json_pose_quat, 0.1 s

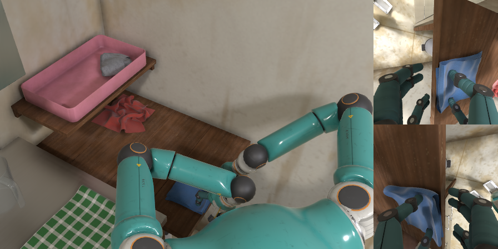R 433 -75 824, 30 35 -89, -66 -60 -45, 49, tips 0 -34 145, 12 33 147, -12 33 147. L 358 -15 824, 40 25 -88, 65 60 46, 49, tips 0 34 145, 12 -32 146, -12 -33 146. Base. Camera -285 261 1848, 70 -22 -68, -29 -96 2
{"right": {"position": [0.433, -0.075, 0.824], "rotation": [0.224, -0.892, 0.387, -0.070], "gripper": 0.049, "thumb": [0.000, -0.034, 0.145], "index": [0.012, 0.033, 0.147], "middle": [-0.012, 0.033, 0.147]}, "left": {"position": [0.358, -0.015, 0.824], "rotation": [0.136, 0.401, 0.884, 0.200], "gripper": 0.049, "thumb": [0.000, 0.034, 0.145], "index": [0.012, -0.032, 0.146], "middle": [-0.012, -0.033, 0.146]}, "base": [0.000, 0.000, 0.000]}

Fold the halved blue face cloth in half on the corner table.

{"right": {"gripper": 0.050}, "left": {"position": [0.355, -0.017, 0.824], "rotation": [0.135, 0.401, 0.884, 0.200], "gripper": 0.050, "thumb": [0.000, 0.035, 0.145], "index": [0.012, -0.033, 0.146]}}
